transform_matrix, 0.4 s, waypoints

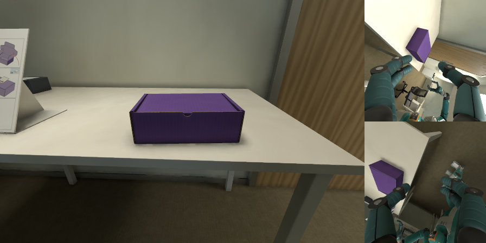R 360 -327 202, 19 36 -92, -86 -39 -33, 63, tips 0 -40 145, 12 40 147, -12 40 146. L 419 303 213, 59 -70 -40, 39 -19 90, 53, tips 0 35 146, 12 -35 147, -12 -35 146. Base. Head 0 24. Camera 192 -1 201, 91 0 -41, 0 -100 0
right matrix: 0.479 -0.857 0.187 0.360 -0.846 -0.395 0.357 -0.327 -0.232 -0.330 -0.915 0.202; gripper: 0.063; thumb: 0.000 -0.040 0.145; index: 0.012 0.040 0.147; middle: -0.012 0.040 0.146
left matrix: 0.707 0.386 0.592 0.419 0.689 -0.191 -0.699 0.303 -0.157 0.902 -0.401 0.213; gripper: 0.053; thumb: 0.000 0.035 0.146; index: 0.012 -0.035 0.147; middle: -0.012 -0.035 0.146
base: 0.000 0.000 0.000
head: 0.000 0.420

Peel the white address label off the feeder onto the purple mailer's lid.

right matrix: 0.479 -0.858 0.187 0.361 -0.847 -0.395 0.357 -0.326 -0.232 -0.329 -0.915 0.202; middle: -0.012 0.039 0.147
left matrix: 0.707 0.387 0.592 0.420 0.689 -0.190 -0.699 0.304 -0.158 0.902 -0.401 0.212; thumb: 0.000 0.036 0.146; middle: -0.012 -0.035 0.147
base: 0.003 0.014 0.000
